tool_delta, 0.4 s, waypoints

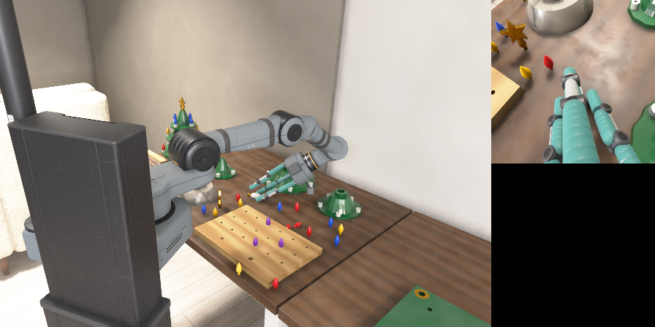R 50 639 1179, -82 57 3, -25 -41 88, 38. Base. Camera 664, 1 41 91, 100 -1 0

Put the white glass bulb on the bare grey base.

R499499501500500500484 B500500500
